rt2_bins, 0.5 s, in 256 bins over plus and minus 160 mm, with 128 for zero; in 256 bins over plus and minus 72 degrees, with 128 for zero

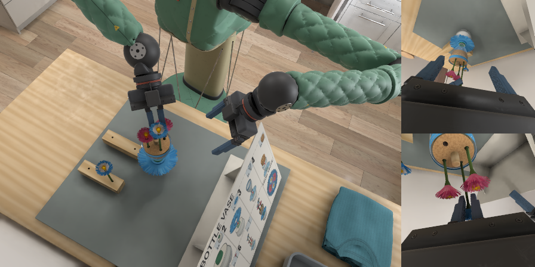R 702 307 1132, 50 60 -63, -77 64 0, 13. L 613 421 1128, 38 -43 -82, 76 65 0, 100. Base. Camera 976 545 1807, -44 -20 -88, -55 83 9

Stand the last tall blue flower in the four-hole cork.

0 117 94 155 128 128 127 225 128 128 128 128 128 128 23 128 128 128
